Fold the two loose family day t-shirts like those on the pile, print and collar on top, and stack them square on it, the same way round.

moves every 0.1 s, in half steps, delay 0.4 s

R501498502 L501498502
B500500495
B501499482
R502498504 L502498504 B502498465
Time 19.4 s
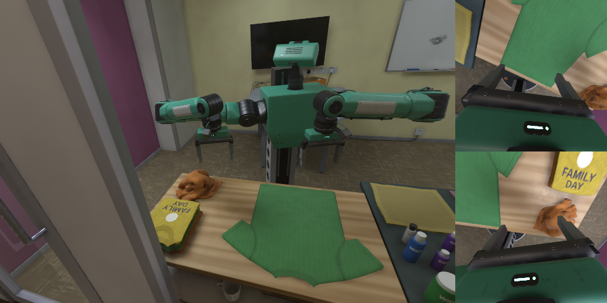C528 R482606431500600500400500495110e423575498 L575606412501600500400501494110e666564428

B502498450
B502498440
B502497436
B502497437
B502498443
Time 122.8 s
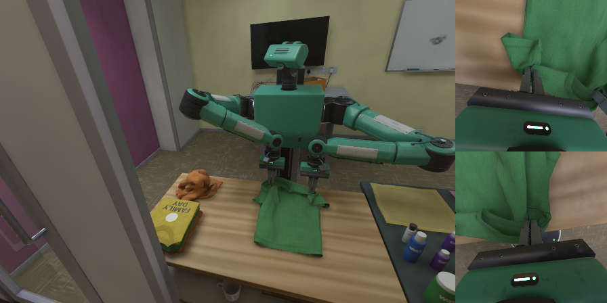C528 R541658455496599486404500529003e465556455 L582658436495599486404499529004e671601410

R498482501 L498484501504500498500
R497466499 L498468501505500497500
R498466501 L496466502505500496500e492470493
R500472504 L498470505505500496500e495478494
R502476514 L501476515e494490496
R506480526 L507480528502500499500e496492497
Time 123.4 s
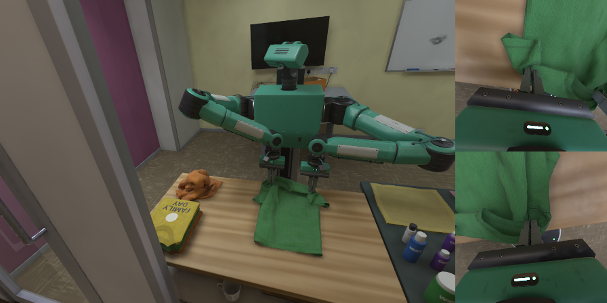C528 R541654455496599486404500529003e464554457 L582655436496599489404499529004e671599409

R509484533 L507484534e496492495
R508488531501500502510 L507490534500500500510
R506492522501500502509 L504494522500500500508
R502496510502498499514e504492503 L503496512500500500509
R501498506e499496503 L501496506
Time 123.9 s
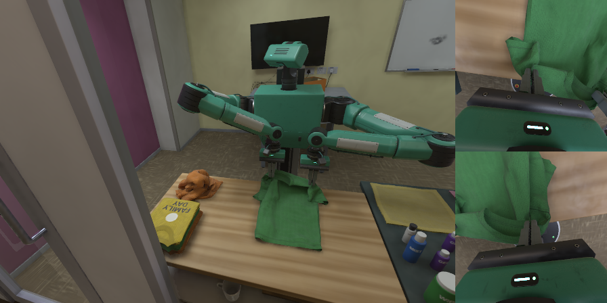C528 R543649459496599486404500529003e464549459 L583649441498600492404500529004e669595408

R500498504500500500519 L500496504500498500514
hold
R499492503 L501494502502500499500
R493472499507500497500 L505472497505500497500
R487448495514500496500 L509446491507500497500
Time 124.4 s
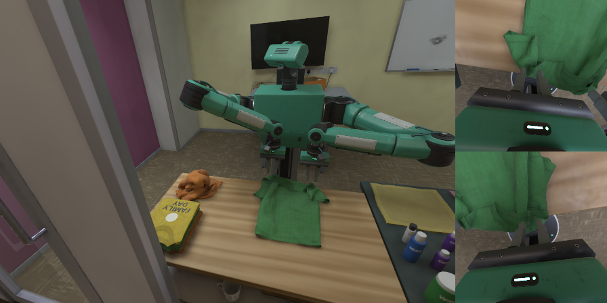C528 R543648462496599487404500528036e466547458 L584648444498600491404500528036e668594408

R480430490517500494500 L512426483510500498500
R473420486515500495500 L518418478510500498500
R471428481510500498500 L520424473505500497500
R469442477e463488544 L518436472
R464452471e469490541 L518446467
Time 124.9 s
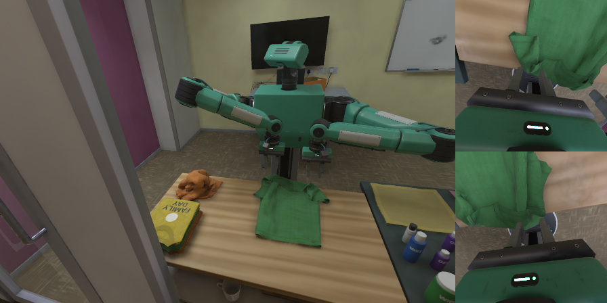C528 R541638461499600496404500528036e457545466 L586638442499600497404500528036e672588409

R459454464 L520448462
R456458459 L518452458e527480516
R452462454 L518456454e525484515
R447468448 L521460450e520488515
R448474447 L519466451
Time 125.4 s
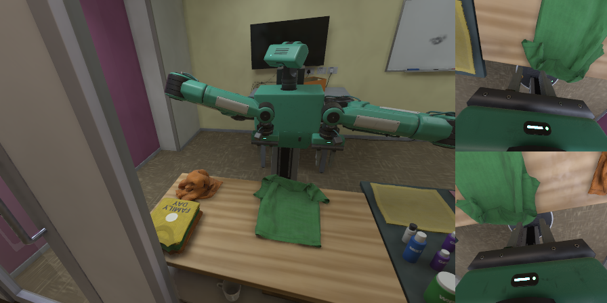C528 R531621453500600500404500528036e446542479 L591620432500600500404500528036e681581414

R468486469 L512480470500500500500
R489496492 L505494491
hold
hold
hold
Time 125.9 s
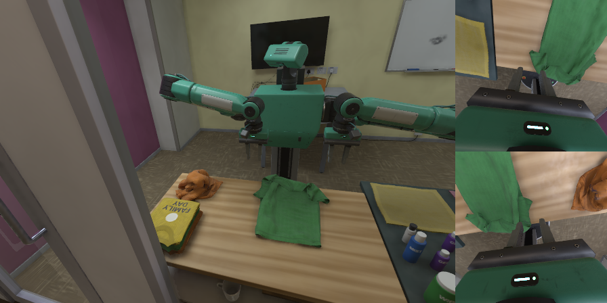C528 R519614441500600501404500528036e439545485 L596611420500600500404500528036e686578417

hold
R501498502
R503498501 L500498500
hold
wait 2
R511510462
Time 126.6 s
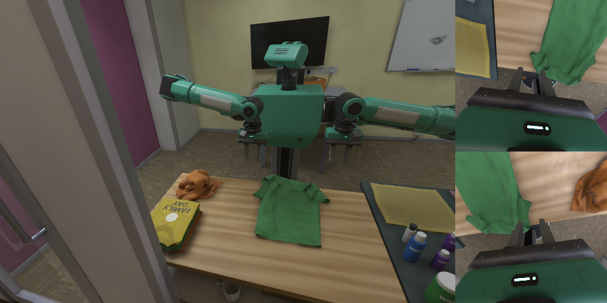C528 R519614441500600500404499528036e439545485 L596611420501600500404501528036e686578417

R521520424e538508444
R526526410
R526528415 L501500502
R525528422
R522526425497500499500
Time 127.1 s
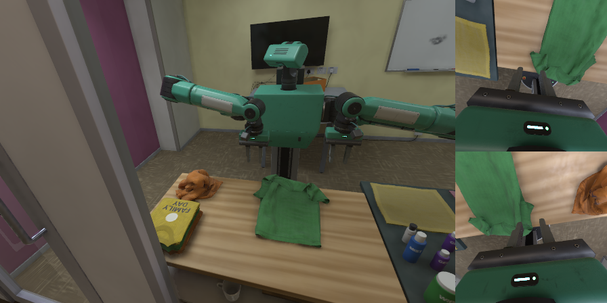C528 R521616432500600500404500528036e443545479 L596611420501600500404501528036e686578417

R521528428e542520454
R519530432
R518530436
R517530443
R515530448
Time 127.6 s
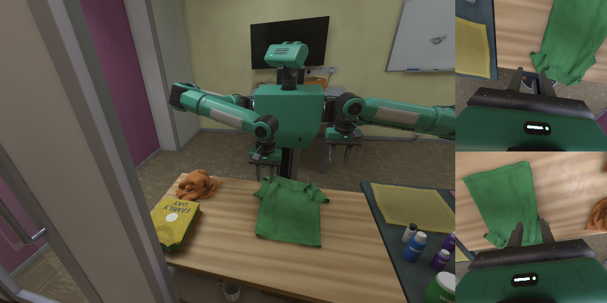C528 R528624410500600501404500528036e455551464 L596611420501600500404501528036e686578417

R514532454
R512534459
R512534464499502498503
R510534471
R507532477
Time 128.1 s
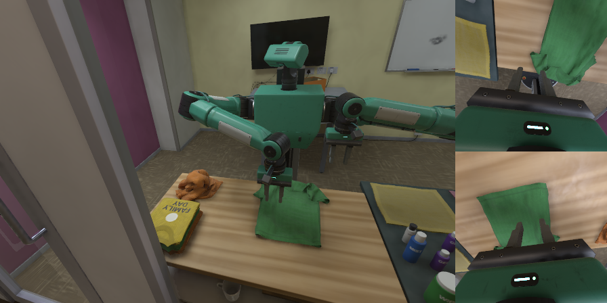C528 R533633394500600501404500528036e465559454 L596611420501600500404500528036e686578417

R507534481 L499498503
R506536484e520518486
R505538487e518520487
R506538488
R502540490
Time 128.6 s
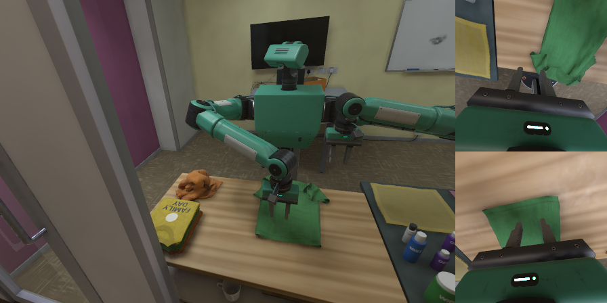C528 R535643386501600501404500529039e471566449 L596611420500600500404500528036e686578417

R503542492
R502542495
R502538499
R500522500
hold
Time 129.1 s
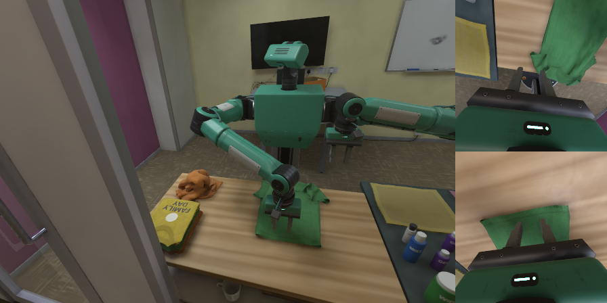C528 R537654382500600500404500529039e475572446 L596611420500600500404500528036e686578417

hold
hold
hold
hold
R497496504
hold
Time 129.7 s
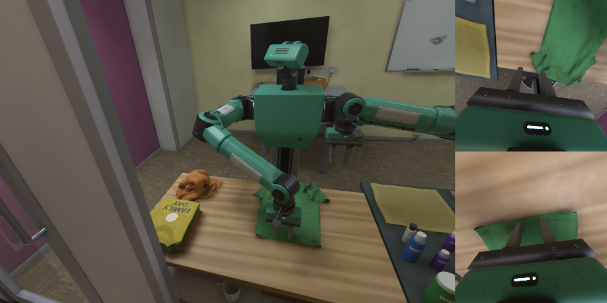C528 R537660381500600500404500529039e476576445 L596611420500600500404500528036e686578417

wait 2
R500500500
R501502497
R503504496
R502504499
hold
R499502503
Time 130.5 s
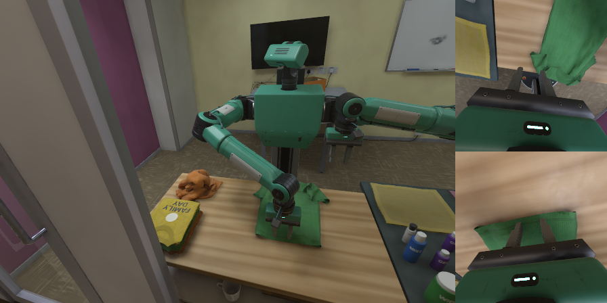C528 R537660381500600500404500529039e476576445 L596611420500600500404500528036e686578417

R499504503
R499504503
R499504503
R499504503500500500497
R499504503500500500504
